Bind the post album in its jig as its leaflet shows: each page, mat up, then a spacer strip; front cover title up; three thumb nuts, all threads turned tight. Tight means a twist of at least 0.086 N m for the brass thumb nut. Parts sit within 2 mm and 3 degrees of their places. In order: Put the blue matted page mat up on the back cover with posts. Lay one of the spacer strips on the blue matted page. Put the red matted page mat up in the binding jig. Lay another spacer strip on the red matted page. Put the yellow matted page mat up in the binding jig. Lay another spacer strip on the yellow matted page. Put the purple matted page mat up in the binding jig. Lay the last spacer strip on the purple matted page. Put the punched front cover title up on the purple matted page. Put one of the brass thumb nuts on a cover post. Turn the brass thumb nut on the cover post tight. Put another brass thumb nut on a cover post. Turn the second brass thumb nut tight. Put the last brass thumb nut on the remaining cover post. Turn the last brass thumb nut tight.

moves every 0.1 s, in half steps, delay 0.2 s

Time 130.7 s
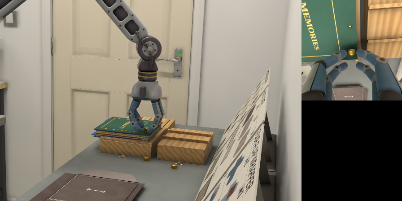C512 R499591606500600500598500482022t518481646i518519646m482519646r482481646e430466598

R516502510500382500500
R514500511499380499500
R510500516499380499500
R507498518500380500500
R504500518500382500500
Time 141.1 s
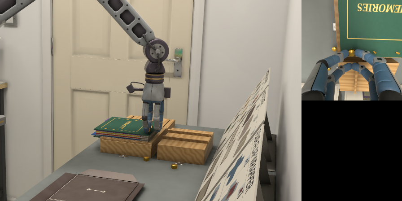C512 R504593609500600500530500595012t518486646i518514647m482505643r482494643e434470600

R486500489500620500500
R483500491500620500500
R482500496500618500500
R482500501500618500500
R483500506501620501500
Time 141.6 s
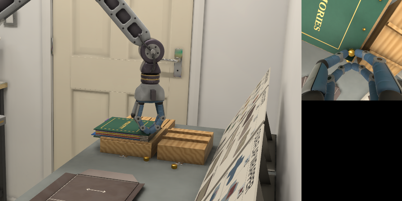C512 R501593606500600499599500514012t518486646i518514647m482505643r482494643e432467598

R483500508500620500500
R486500511500620500500
R490500516500620500500
R493500518500620500500
R496500518500618500500
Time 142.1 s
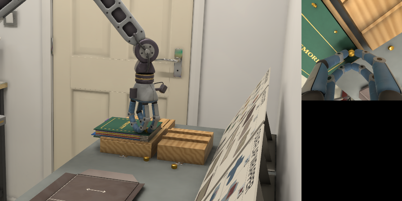C512 R496593608500600500555500417012t518486646i518514647m482505643r482494643e430465599

R500500520500618500500
R504500518500620500500
R508500517500620500500
R513500516500620500500
R514500511500610500500
